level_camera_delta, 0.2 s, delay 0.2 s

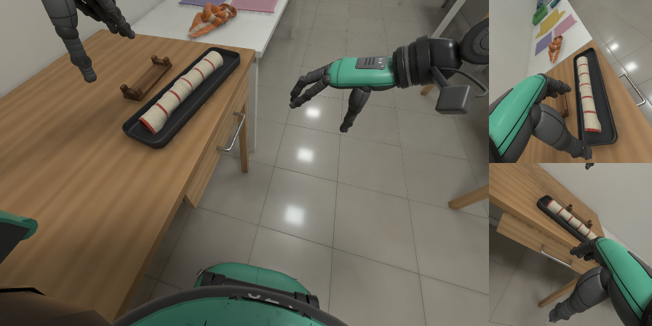R 144 288 303, -24 97 12, -87 -26 42, 96, tips 15 -12 123, 21 102 125, 4 106 126, -13 107 122, -28 104 102. L -220 159 322, 2 100 8, -20 8 -98, 96, tips 15 12 123, 21 -101 126, 4 -106 125, -12 -107 122, -28 -104 102. Base. Head 11 49. Camera 1258, -3 84 54, 100 3 0

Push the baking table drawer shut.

R503497498499500499500t500501501i500504499m500500500r500499500l500499500 L500499500500500500500t500500500i500496499m500500500r500500500l500500500 B500500500
